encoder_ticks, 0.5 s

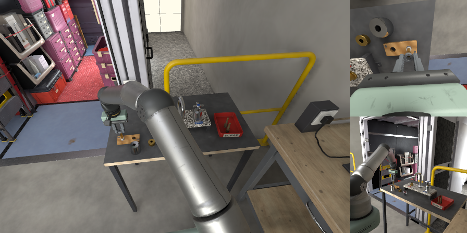R joints -23 57 15 63 -14 62 39, 617 338 87, 0 0 -100, 1 100 0, 24. Torso joints 541. Base. Head -8 44. Camera 14 138 737, 71 -10 -70, -15 -99 0
1790,2695,2221,2767,1883,2751,2490,24,541,0,0,2048,1952,2550

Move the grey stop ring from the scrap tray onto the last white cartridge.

1788,2742,2217,2775,1872,2697,2498,0,541,0,0,2048,1952,2550
